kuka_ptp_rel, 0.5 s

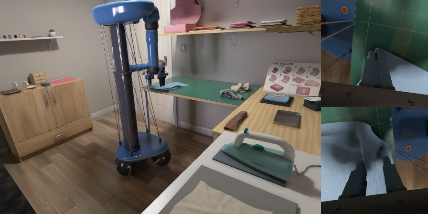R joints -29 -10 105 0 -96 -61, 339 -73 858, 0 0 -100, -100 0 0, 32. L joints -21 -11 101 1 -94 -69, 337 115 832, -6 0 -100, 100 0 -6, 2. Torso joints 787. Base. Camera -1194 -1401 1380, 70 62 -36, 65 -76 -6

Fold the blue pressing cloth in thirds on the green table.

R: PTP_REL {A1 17.40, A2 -1.52, A3 2.61, A4 -0.06, A5 -1.06, A6 -17.41}
L: GRIP(1.6)
